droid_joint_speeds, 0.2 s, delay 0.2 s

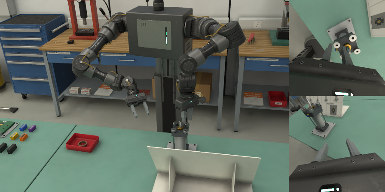R joints 65 18 -124 116 32 -55 -116, 453 53 128, 60 63 -50, 73 -69 0, 58. L joints 107 40 -126 104 -62 6 -146, 512 329 188, 0 0 -100, 89 -46 0, 29. Torso joints 802. Camera 1760 751 1018, -79 -41 -47, -43 90 -6

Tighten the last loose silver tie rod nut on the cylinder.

[0.00, 0.00, 0.00, 0.00, -0.01, 0.00, 0.01, 0.47, 0.15, -0.16, 0.08, -0.27, -0.15, 0.28, -0.10, 0.37, 0.000]
